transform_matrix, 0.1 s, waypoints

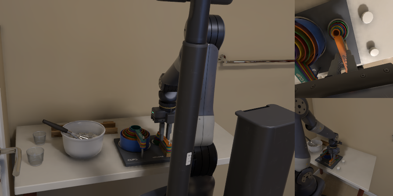R 345 -93 912, 0 0 -100, -22 -97 0, 15. Base. Camera -577 593 1491, 79 -51 -35, -52 -85 7
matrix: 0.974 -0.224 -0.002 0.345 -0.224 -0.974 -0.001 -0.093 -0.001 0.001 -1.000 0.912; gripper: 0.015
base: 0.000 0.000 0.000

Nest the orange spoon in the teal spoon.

matrix: 0.974 -0.225 -0.008 0.345 -0.225 -0.974 0.003 -0.093 -0.008 -0.001 -1.000 0.912; gripper: 0.025
base: 0.000 0.000 -0.001
